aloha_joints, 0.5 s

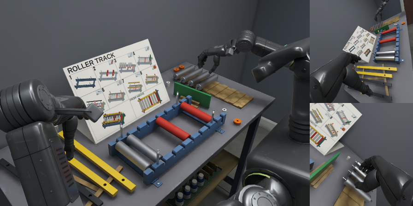R joints 116 73 -86 100 80 -56 21, 599 -372 132, 24 4 -97, 96 17 24, 38, tips 16 20 124, 21 73 126, 4 73 125, -13 74 122, -27 76 110. L joints 123 75 -62 86 119 -96 -24, 447 392 284, 11 -13 -99, -63 76 -17, 96, tips 15 12 123, 21 -106 124, 4 -106 125, -13 -107 122, -28 -104 102. Torso joints 145. Base. Camera 1 607 693, 57 -60 -56, -72 -70 2
[2.154, 1.303, -1.086, 1.493, 2.076, -1.681, -0.419, 1.00, 0.015, 0.012, 0.123, 0.021, -0.106, 0.124, 0.004, -0.106, 0.125, -0.013, -0.107, 0.122, -0.028, -0.104, 0.102, 2.019, 1.272, -1.507, 1.740, 1.388, -0.983, 0.364, 0.40, 0.016, 0.020, 0.124, 0.021, 0.073, 0.126, 0.004, 0.073, 0.125, -0.013, 0.074, 0.122, -0.027, 0.076, 0.110, 0.145, 0.000, 0.000, 0.000]

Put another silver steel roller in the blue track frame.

[2.154, 1.303, -1.086, 1.493, 2.076, -1.682, -0.419, 1.00, 0.015, 0.012, 0.123, 0.021, -0.106, 0.124, 0.004, -0.106, 0.125, -0.013, -0.107, 0.122, -0.028, -0.104, 0.102, 1.888, 1.324, -1.540, 1.673, 1.236, -0.844, 0.466, 0.40, 0.016, 0.020, 0.124, 0.021, 0.074, 0.126, 0.004, 0.073, 0.125, -0.013, 0.074, 0.122, -0.027, 0.076, 0.110, 0.144, 0.000, 0.000, 0.000]
